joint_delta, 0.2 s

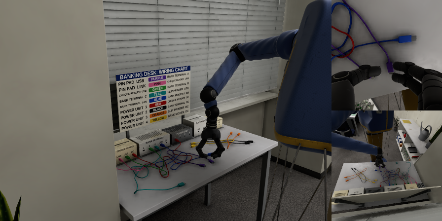R joints 81 48 -120 123 -56 -23 -62, 513 -222 30, 0 9 -100, -77 -64 -6, 24, tips 0 -24 159, 15 23 160, -15 23 160. Torso joints 859. Camera 118 1081 721, 44 -85 -29, -89 -45 -2

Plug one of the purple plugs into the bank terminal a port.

R506495483491507505384501t500500500i500500500m500500500
